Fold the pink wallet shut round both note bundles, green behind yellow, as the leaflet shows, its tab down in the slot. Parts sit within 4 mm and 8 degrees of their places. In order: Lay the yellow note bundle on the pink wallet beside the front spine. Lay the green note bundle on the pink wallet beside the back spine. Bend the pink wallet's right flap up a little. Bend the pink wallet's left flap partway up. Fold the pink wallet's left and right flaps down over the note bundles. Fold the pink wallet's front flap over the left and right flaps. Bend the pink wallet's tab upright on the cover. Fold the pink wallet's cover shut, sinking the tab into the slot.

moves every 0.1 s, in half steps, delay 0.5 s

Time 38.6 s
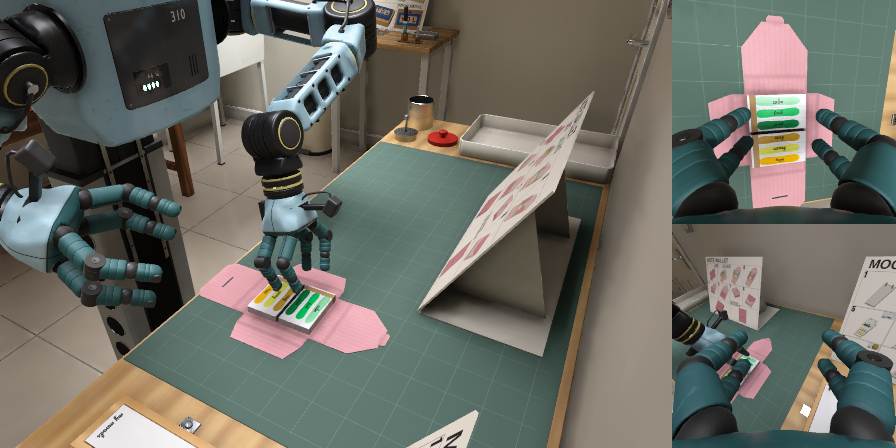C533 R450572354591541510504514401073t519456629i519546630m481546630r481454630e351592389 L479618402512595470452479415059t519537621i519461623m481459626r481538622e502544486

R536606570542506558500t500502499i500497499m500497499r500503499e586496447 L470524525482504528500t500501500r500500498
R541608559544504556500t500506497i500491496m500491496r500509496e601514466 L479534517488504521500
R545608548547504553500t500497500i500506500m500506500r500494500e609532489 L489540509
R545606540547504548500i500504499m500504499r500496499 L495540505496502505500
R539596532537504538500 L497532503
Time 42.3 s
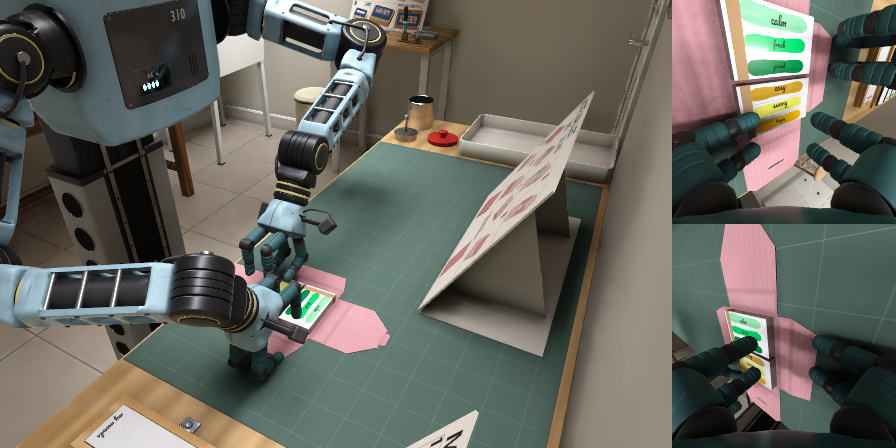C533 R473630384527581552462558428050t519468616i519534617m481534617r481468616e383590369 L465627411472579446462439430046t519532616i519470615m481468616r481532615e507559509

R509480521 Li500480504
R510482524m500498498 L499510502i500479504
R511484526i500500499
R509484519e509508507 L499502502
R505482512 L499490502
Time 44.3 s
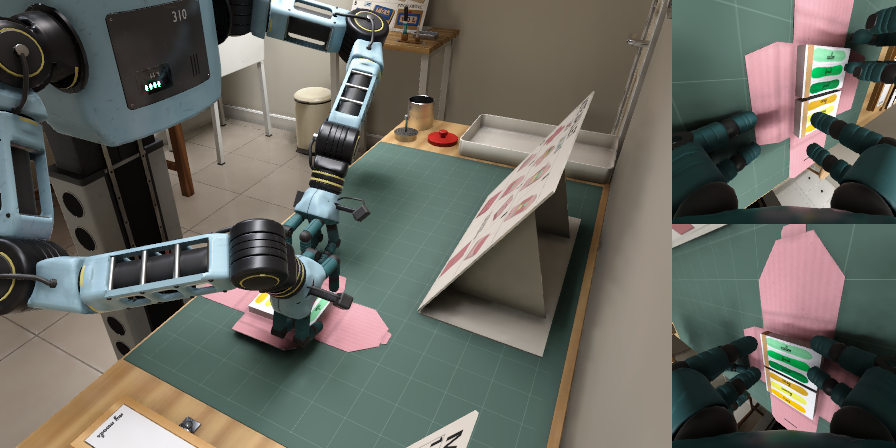C533 R487628396527582551462558428048t519468616i519532616m481531615r481468616e396592372 L480630424472581448462441429048t519532616i519467616m481468616r481532615e508556522

Rm500506503
Rm500507503
Rm500508503 Lm500498501
Rm500509504 Li500498501
hold
Rm500510504
Rm500510504
Rm500511504 Li500498502
R498508501 L497502497500498500500m500497501
Rm500512504 L493500494i500497502
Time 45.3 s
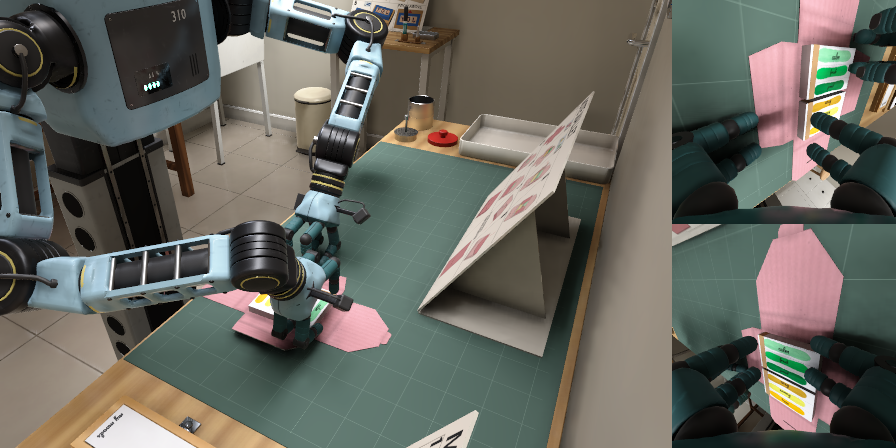C533 R487628396527582550461557428048t519468616i519532616m481529614r481468616e396592372 L480631424472581448462441429047t519532616i519469615m481469615r481532615e508557522

R498510501 L491500493500498500500
Rm500513504 L494500492i500497501
Rm500514504 L495500495
Rm500515505 L495498495
Rm500516505
L497494495
Rm500517505 L497492495
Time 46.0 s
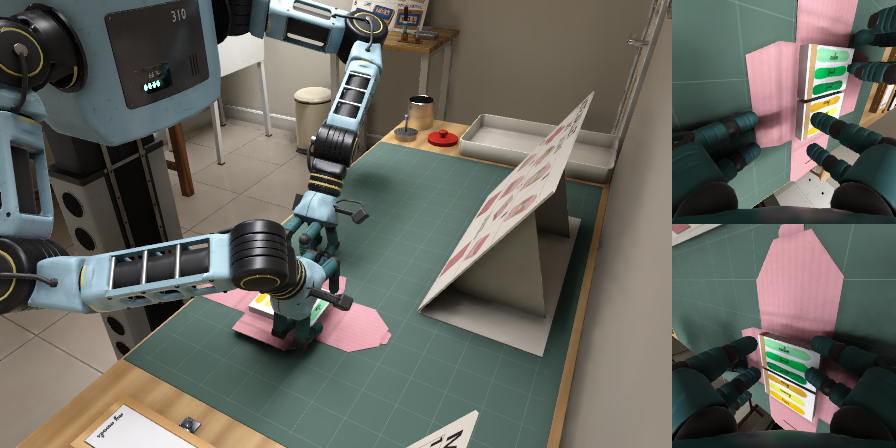C533 R487628396527582550461557427048t519468616i519532616m481529614r481468616e396592372 L479631424473581448463442428048t519532616i519468616m481468616r481532615e508557522

Rm500518505 L497488495e503490497
L495484495i500500499m500500499
Rm500519505 L494482492i500501499m500501499
L493480490
Rm500520505 L491480487i500501499m500501499
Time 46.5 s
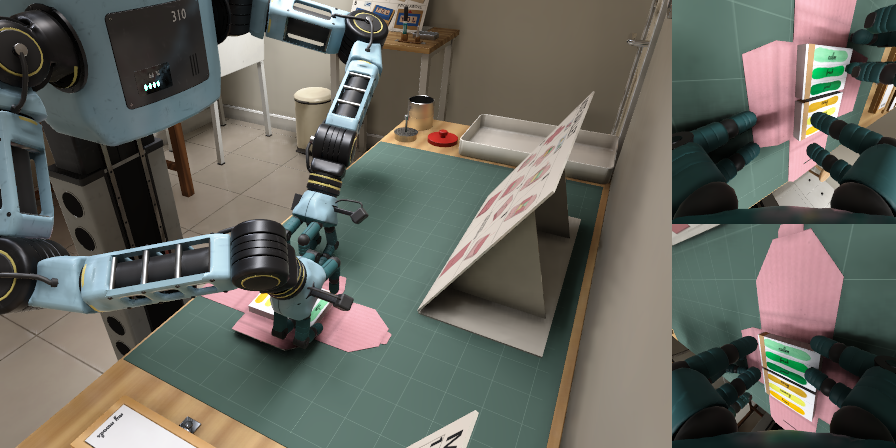C533 R487628396526582550461557427048t519468616i519532616m481529615r481468616e396592372 L479630423473581448463442428049t519532616i519466617m481466617r481532615e508557521

L490480483
Rm500520505 L489482478i500502498m500501498
Rm500521505 L486484475
Rm500521504 L488486476m500501499
L496490493
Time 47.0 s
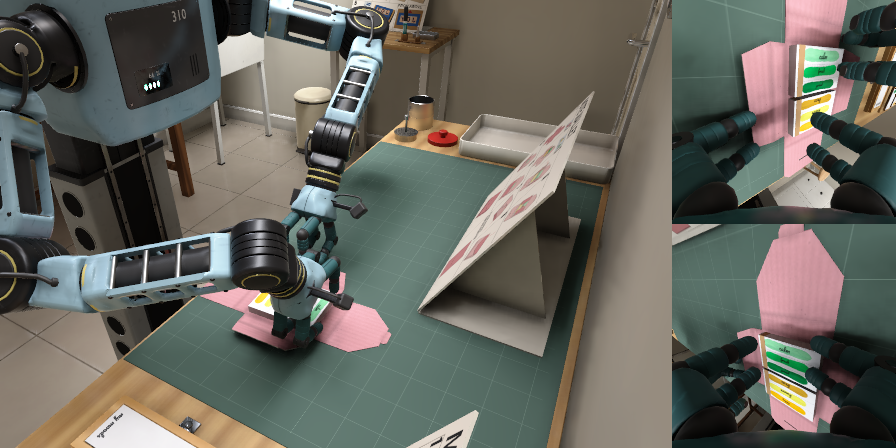C533 R487628396526582550461557427048t519468616i519532616m481530615r481468616e396592372 L479627423473581448463442428049t519532616i519466617m481467617r481532615e509555521

Rm500522504 L505498512i500499500
L513510527m500499501
Rm500523504 L514522531
L510530524i500499501
Rm500524504 L505534512
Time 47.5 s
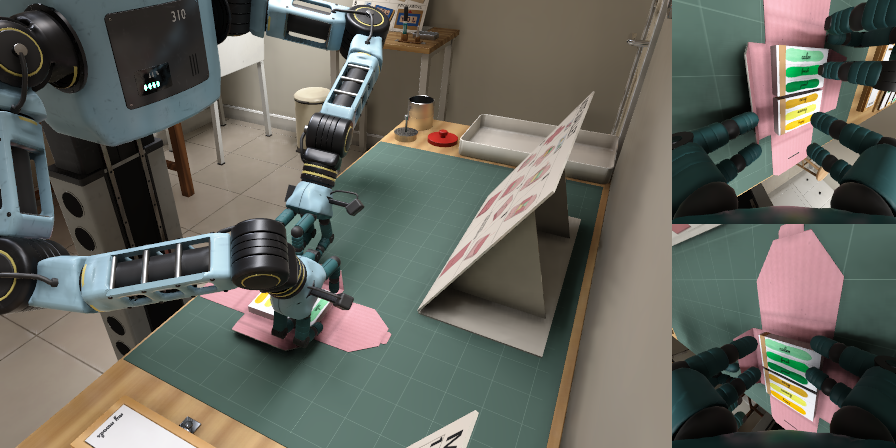C533 R487628396526582550461557427048t519468616i519532616m481530615r481468616e396592372 L477624419473581448463442428047t519532616i519469615m481469615r481532615e509554518

L499528498
L493520488
Rm500525504 L491508481
L489498478
L488490478
